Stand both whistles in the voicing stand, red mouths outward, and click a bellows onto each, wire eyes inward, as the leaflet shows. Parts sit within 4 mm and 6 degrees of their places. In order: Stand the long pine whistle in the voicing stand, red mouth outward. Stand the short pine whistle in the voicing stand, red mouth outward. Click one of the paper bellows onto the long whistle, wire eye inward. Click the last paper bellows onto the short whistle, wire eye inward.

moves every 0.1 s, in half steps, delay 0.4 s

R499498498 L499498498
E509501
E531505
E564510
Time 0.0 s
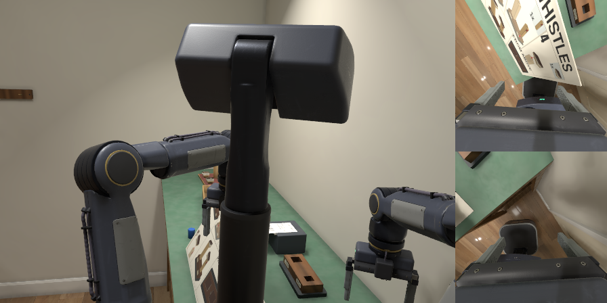C514 R589626427500600500595500467110e593548352 L509606459500600500594500467110e454547403

E597515
E623518
E638520
E639521
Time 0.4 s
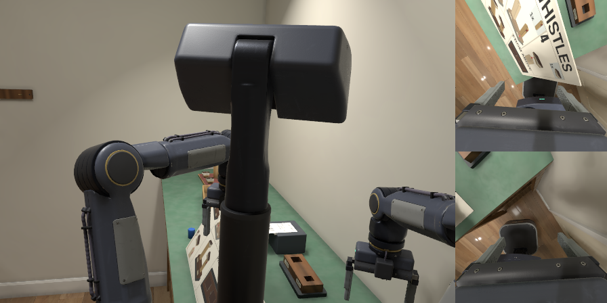C514 R589626427500600500595500467110e593548352 L509606459500600500594500467110e454547403

E629520
E604516
E570510
hold
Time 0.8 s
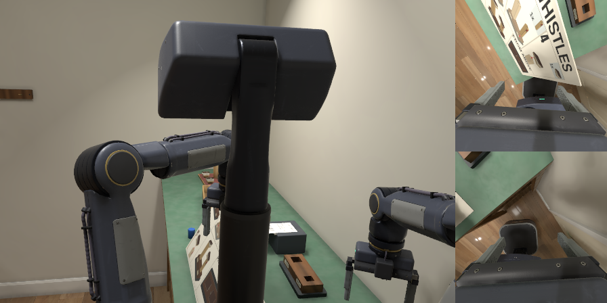C514 R589626427500600500595500467110e593548352 L509606459500600500594500467110e454547403

hold
hold
hold
hold
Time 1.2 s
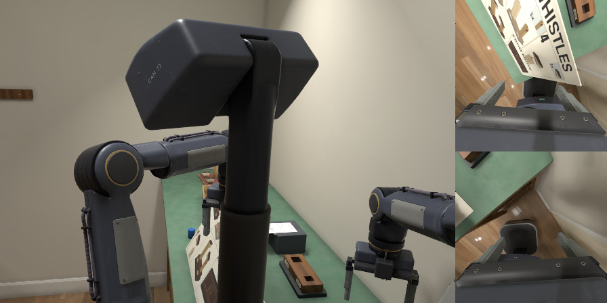C514 R589625427500600500595500467110e593548352 L509606459500600500594500467110e454547403

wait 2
R498496499 L498496499
R498488499e500488500 L498488499e500488500
R498474499e500474500 L500474497e500474500
R500462497e500462500 L500462497e500462500
R500454497e500458500 L500454497e500458500
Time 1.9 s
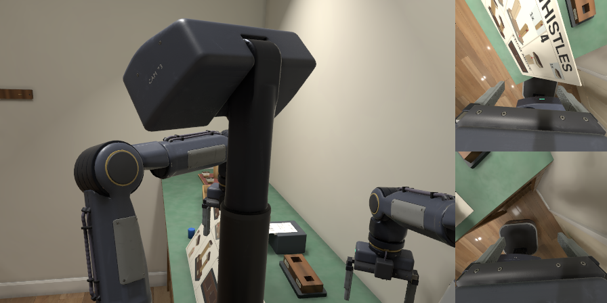C514 R589625427500600500595500467110e593548352 L509606459500600500594500467110e454547403

R500444497e498456499 L498444499e502456501
R498448499e500458500 L498448499e502458501
R498456499e502458501 L498454499e502458501
R501460498e500460503 L500460497e502458501
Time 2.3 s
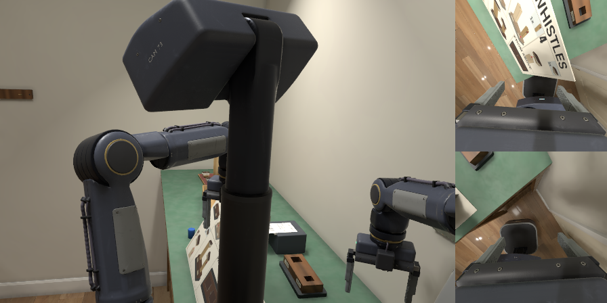C514 R589619427500600500595500467110e593543351 L509600459500600500594500467110e454543403

R500456497e500458500 L500458497e502458501
R498456499e500458500 L500458497e502458501
R498460499e500458503 L498458499e500458500
R498460499e500458503 L498460499e500458500
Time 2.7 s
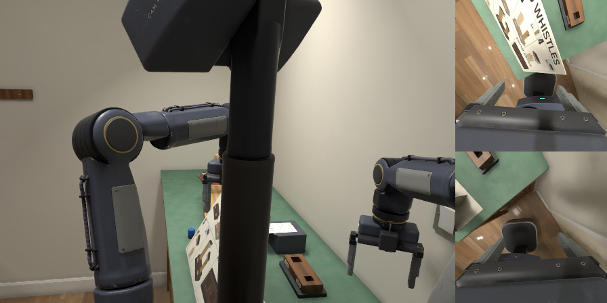C514 R589609428500600500595500467110e593534351 L509589459500600500594500467110e454534403

R500456497e500458500 L500456497e500458500
R500456497e500458500 L500454497e502458501
R500458497e500458500 L500458497e502458501
R498458499e502458501 L498460499e500458503
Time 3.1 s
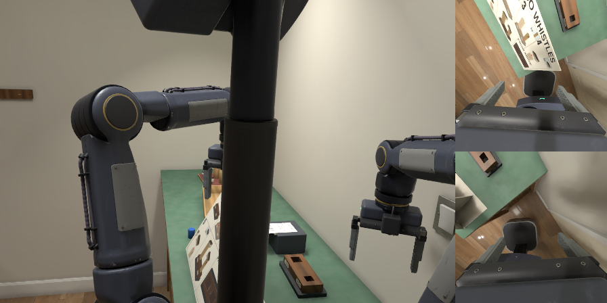C514 R589600428500600500595500467110e593525351 L509581459500600500594500467110e454524403

R498456499e502458501 L498456499e500458503
R498456499e499458502 L498456499e500458500
R500464497e499458502 L500464497e500458500
R500476497e502464504 L500476497e500464500
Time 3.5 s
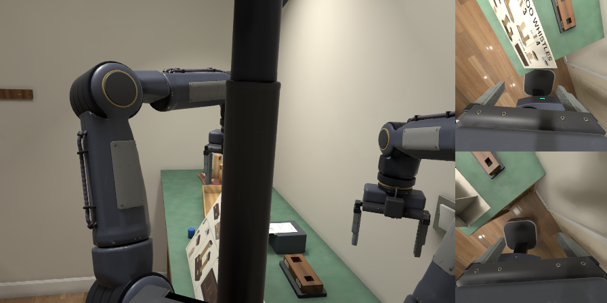C514 R589591427500600500595500467110e593516351 L509572459500600500594500467110e454515402

R500488497e502480504 L498488499e502480501
hold
R498498499
L500496497
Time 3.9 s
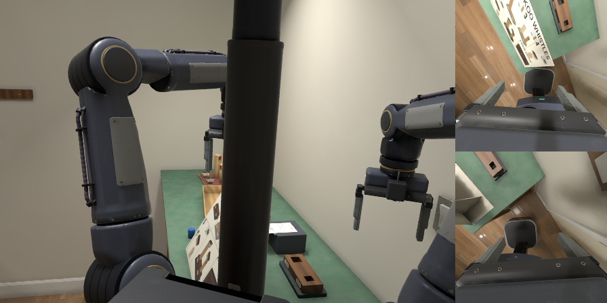C514 R589583427500600500595500467110e593507351 L509564459500600500594500467110e454506403

hold
hold
B500503500
B500510500
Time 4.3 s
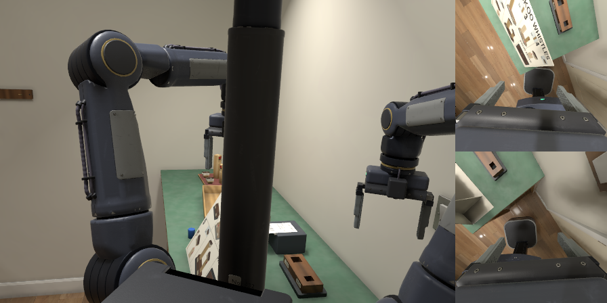C514 R589582428500600500595500467110e593504352 L509563459500600500594500467110e454504403

B500520501
B500529501
B501537502
B501544502
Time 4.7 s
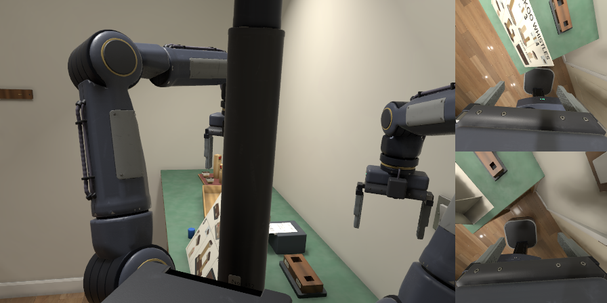C514 R588582428500600500595500467110e592504352 L508563459500600500594500467110e453504403

B500552502
B500557502
B501562503
B501566503
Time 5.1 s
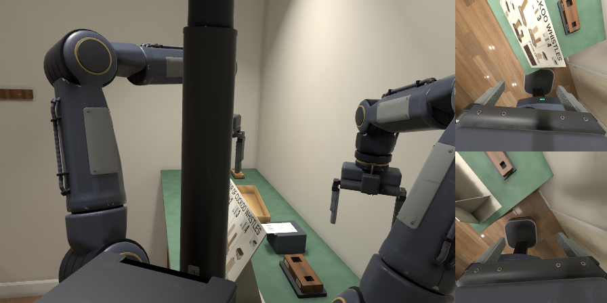C514 R576582433500600500595500468110e582504356 L495563464500600500595500468110e443504406

B500568503
B500570503
B501571503
B501571502
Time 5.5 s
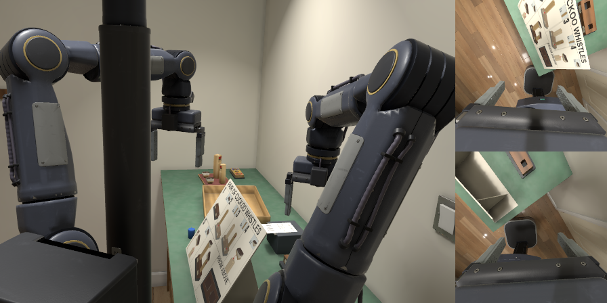C514 R551582441500600500595500468110e559504364 L470563472500600500595500468110e420504414

B501570502
B500566503
B500560503
B500557502
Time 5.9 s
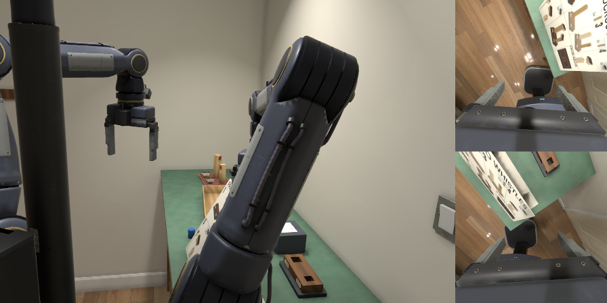C514 R522582452500600500595500469110e531504375 L441563482500600500595500469110e391504423

B501549502
B501543502
B500535502
B500526501
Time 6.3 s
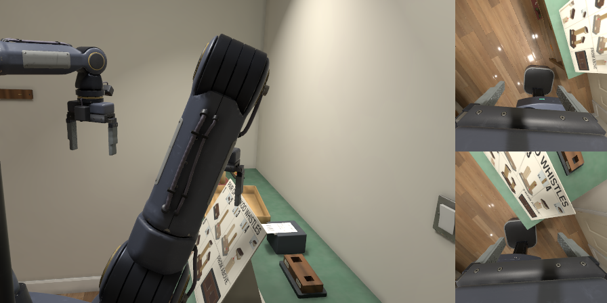C514 R492582462500600500595500470110e499504386 L411563491500600500595500470110e358504433

B500518501
hold
B502502500
B505502500
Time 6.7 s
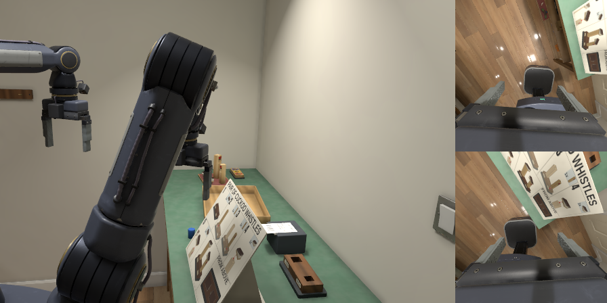C514 R478582467500600500596500471110e486504391 L396563496500600500596500470110e346504437

B510505500
B515507501
B520509501
B524510501
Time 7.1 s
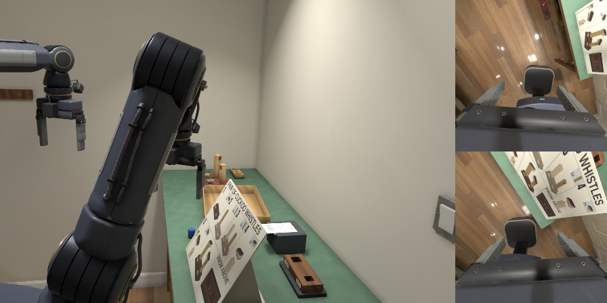C514 R475582468500600500596500471110e482504392 L394563497500600500596500470110e341504439

B529512501
B534515502
B537517502
B542519502
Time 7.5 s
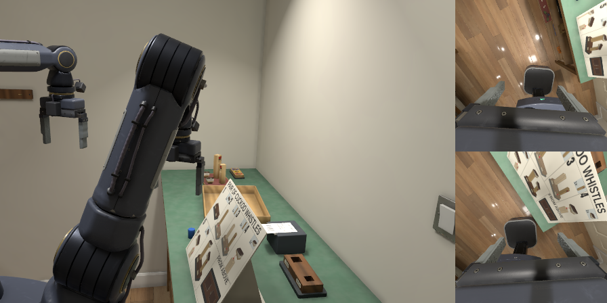C514 R474582478500600500596500471110e481504402 L392563506500600500596500471110e340504448

B546520502
B550522502
B553523503
B556525503
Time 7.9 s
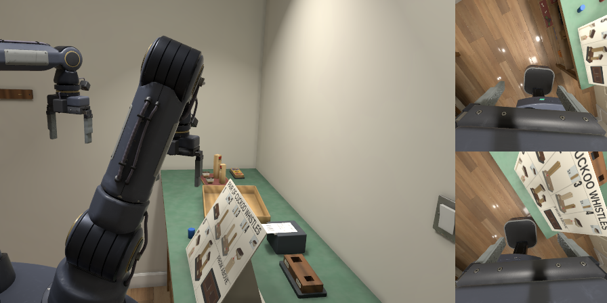C514 R471582495500600500596500471110e479504419 L389563523500600500596500471110e338504465

B559526503
B561528503
B564529503
B565529503
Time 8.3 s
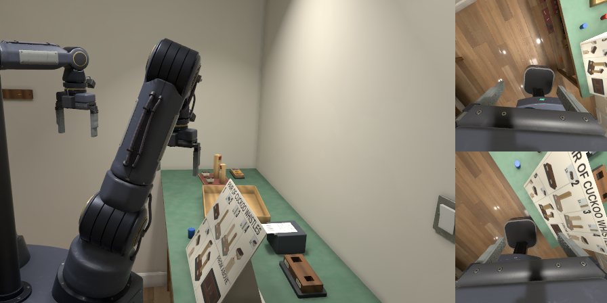C514 R468582519500600500596500472110e476504444 L386563547500600500596500472110e334504488

B567529503
B567530503
B570531504
B570531504
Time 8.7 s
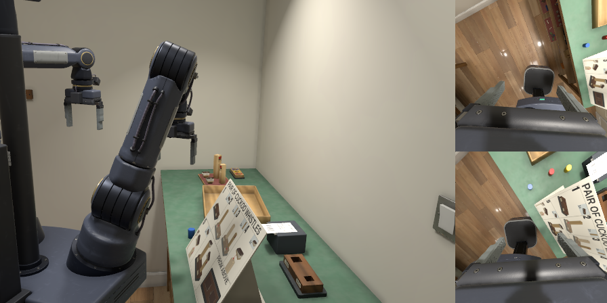C514 R463582545500600500596500473110e472504466 L381563572500600500596500473110e331504509

B568531503
B570532503
B569531504
B567530504
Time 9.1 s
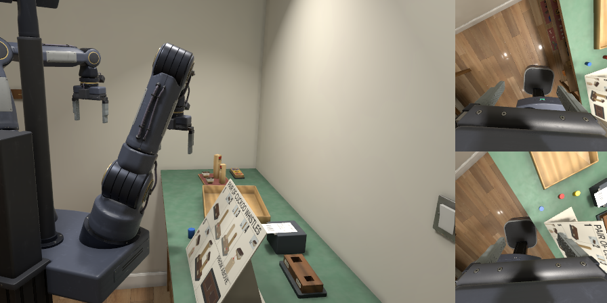C514 R457582582500600499597500474110e467504506 L375563608500600499597500474110e325504548

B567530503
B566529503
B564528503
B563528503
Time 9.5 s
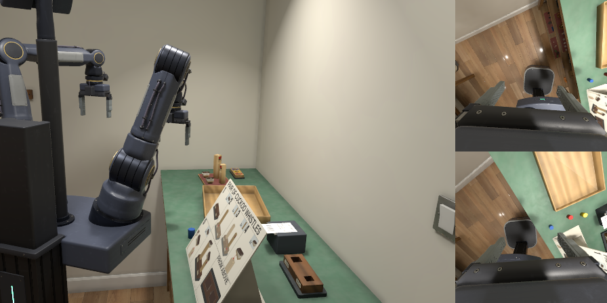C514 R452582611500600500597500475110e463504531 L369563636500600500597500475110e320504571

B560527503
B556525503
B554524503
B550522502
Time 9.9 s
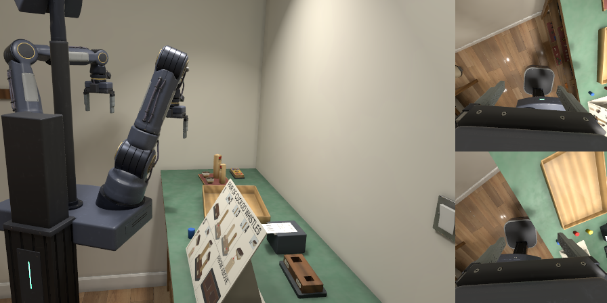C514 R446582641500600500597500476110e458504562 L363563666500600500597500476110e315504601

B545520502
B543519502
B539517502
B535516502
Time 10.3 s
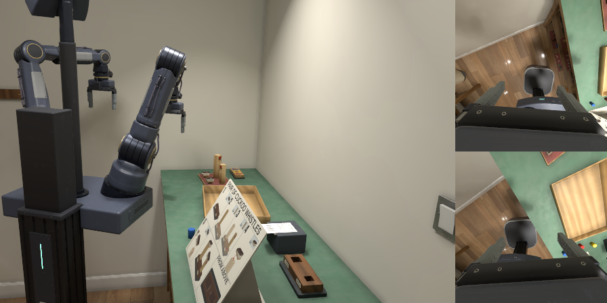C514 R441582668500600500597500477110e453504590 L358563692500600500597500476110e309504627

B531514502
B526511501
B522509501
B517508501
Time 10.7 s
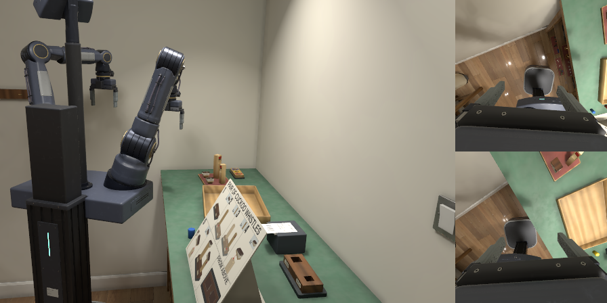C514 R437582687500600500597500477110e449504610 L354563710500600500597500477110e306504646

B512506501
B507503500
hold
hold
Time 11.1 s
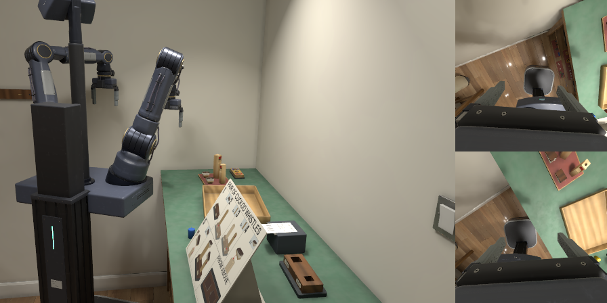C514 R434582699500600500597500478110e447504623 L351563722500600500597500477110e303504659

hold
hold
hold
E493500
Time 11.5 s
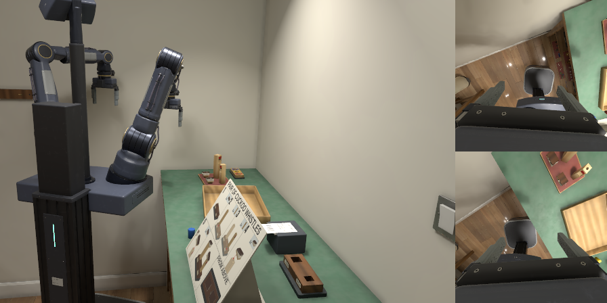C514 R434582702500600500597500478110e446504626 L350563724500600500597500477110e302504662

E476501
E453501
E426502
E400503
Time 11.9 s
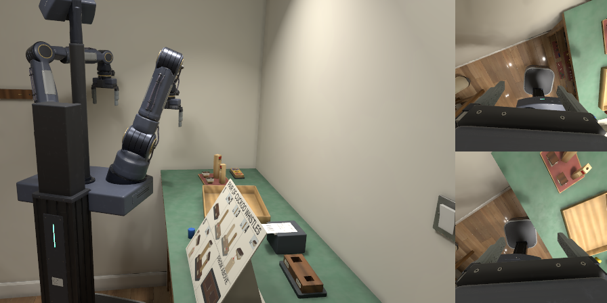C514 R434582702500600500597500478110e446504627 L351563725500600500597500477110e302504663

E376503
E356504
E340504
E329504
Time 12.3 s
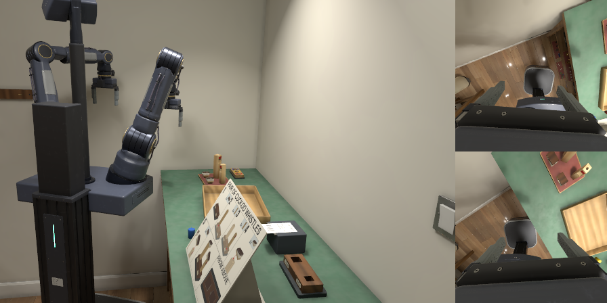C514 R434582702500600500597500478110e446504627 L351563724500600500597500477110e302504663

E323504
E323504
E327504
E337504
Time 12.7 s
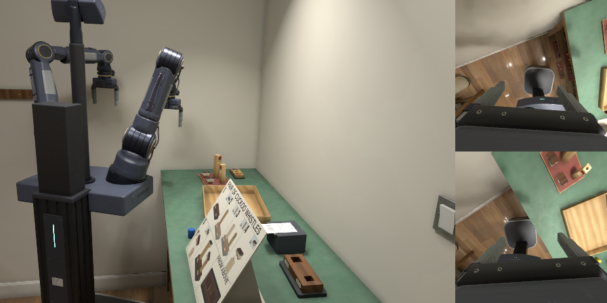C514 R434582702500600500597500478110e446504627 L351563724500600500597500477110e302504663

E350504
E368503
E390503
E416502
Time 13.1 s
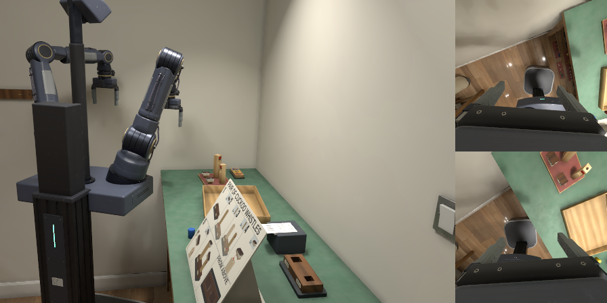C514 R434582702500600500597500478110e446504627 L351563724500600500597500477110e302504663

E444501
hold
hold
hold
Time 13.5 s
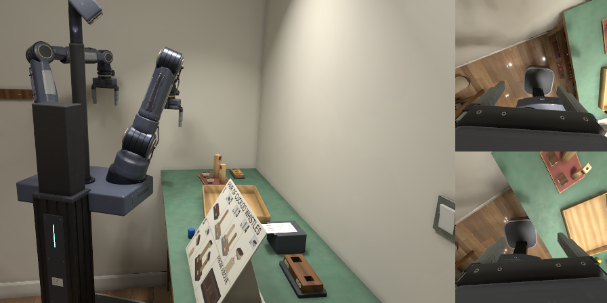C514 R434582702500600500597500478110e446504627 L351563724500600500597500477110e302504663

hold
hold
hold
hold
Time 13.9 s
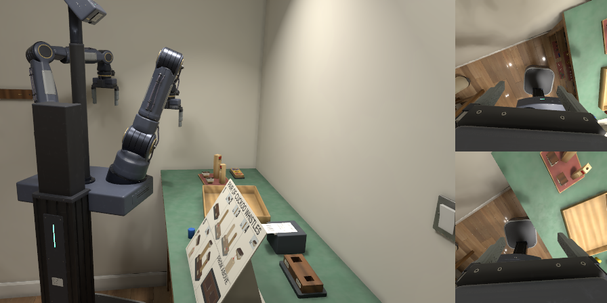C514 R434582702500600500597500478110e446504627 L351563724500600500597500477110e302504663

R508504505500496500460
R521512516500492500460
R542526531500484500460
R558540547500476500460
R573548560500466500465
R583554567502458500500
R589558571502450500500
